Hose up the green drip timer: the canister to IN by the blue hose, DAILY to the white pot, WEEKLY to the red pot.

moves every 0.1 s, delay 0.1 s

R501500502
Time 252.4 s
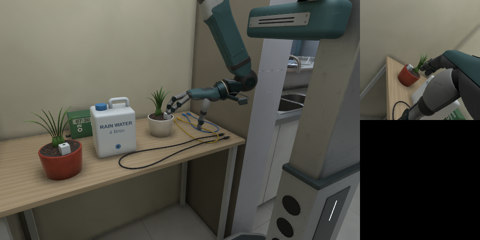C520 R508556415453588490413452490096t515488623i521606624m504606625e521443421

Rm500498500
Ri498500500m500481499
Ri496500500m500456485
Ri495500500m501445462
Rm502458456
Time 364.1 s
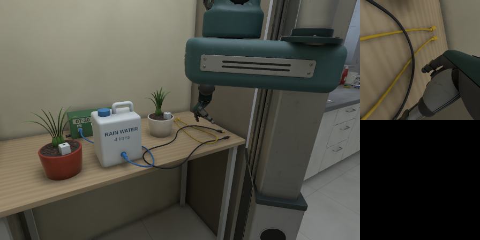C520 R538597523548587516437520575071t515488623i516605624m507544574e534458477

hold
hold
hold
hold
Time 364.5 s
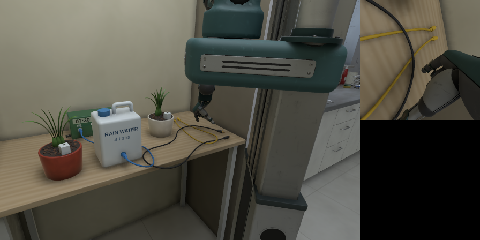C520 R538597523548587516437520575071t515488623i516605624m507544574e534458477

hold
hold
hold
hold
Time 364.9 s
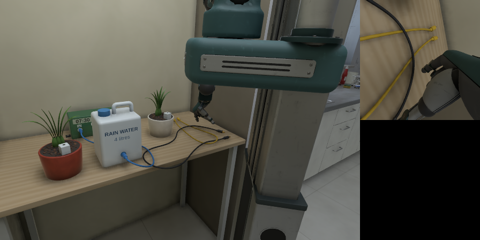C520 R538597523548587516437520575071t515488623i516605624m507544574e534458477

hold
hold
hold
hold
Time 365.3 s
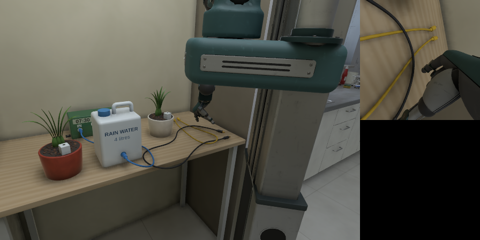C520 R538597523548587516437520575071t515488623i516605624m507544574e534458477

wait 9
R503499499500503502500t500513501i500492501
R506499498501508504500t500516500i500488501
R508498497501512507500t500515498i500488500
R509497496501514508500t500510493i500493498
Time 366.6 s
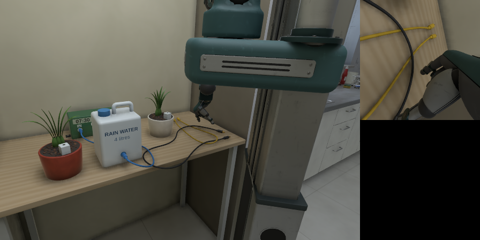C520 R539597522546588514441518578057t515498624i515597626m507544574e535458477

R511496497502516509500t500512486i499491489
R511497497502516509500t500510485i500488482
R512497496502516509500t500504491i501490484
R512497496502516509500t500503495i500498492
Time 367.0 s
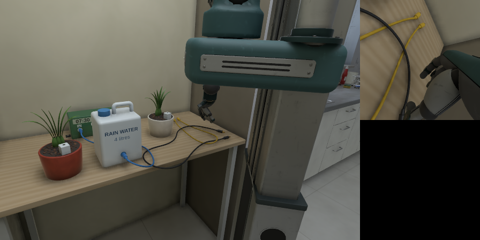C520 R543596521536593506458510590034t516514612i515581616m507544574e539456477

R512497496502517510500t500501499i500501501
R512497496502517510500t500506498i500497500m500500498
R511497496502516509500t500501501i500498499m499500500
R512497496502516509500t500504499i501494497m500500498
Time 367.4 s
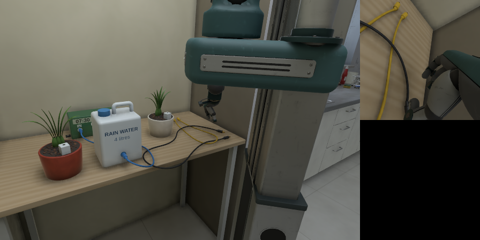C520 R547595519524597501480504598029t516517607i516578609m507544574e543455476

R512497496502516509500t500498500i500501499m500500501
R512498496502516509500
R512499495502516509500
R512499495503516509500
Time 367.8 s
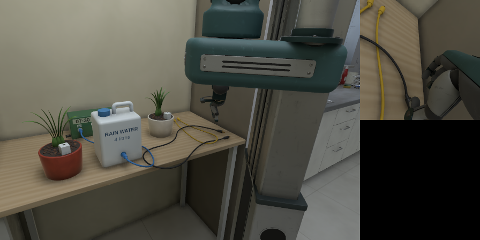C520 R552594518510599500503500600027t516518607i516576607m506544574e547454476

R513500495503517509500
R512503496502516509500
R512508497502515508500
R511513498502512507500
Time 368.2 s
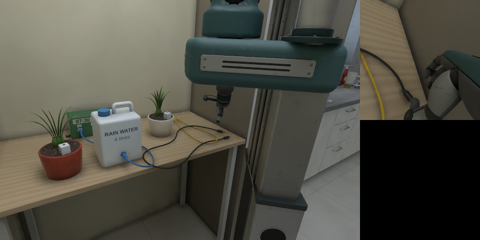C520 R556594516497600502526499597028t516517607i516577607m506544574e551455475

R507517499501507504500
R503518499
R501512499
hold
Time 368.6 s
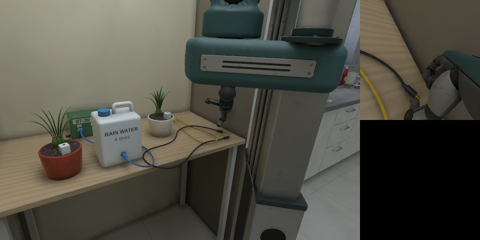C520 R559601516490599504537500593029t516517607i516577607m506544574e554461475

R500501500
hold
R500501501t501506499i500495500
R502508505
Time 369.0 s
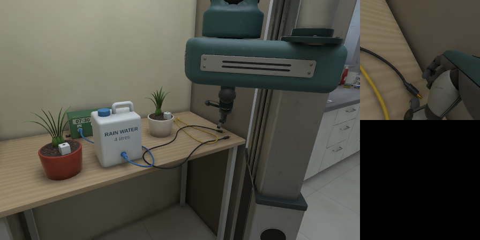C520 R559602516490599504537500593029t516517607i516577607m506544574e554463475

R504516509t501505500
R504520508i501495500
R502519505501500500500
R501515501t500501500i500496501
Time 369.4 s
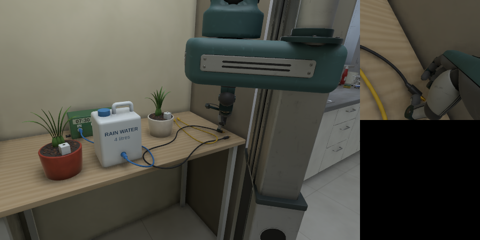C520 R560607519490599504537500593020t517522607i517572607m506544574e554468475

R500511499t499496500i500496501
R500506499500500500500i500495501
R500503500i501495500
Rt500499500i501494500
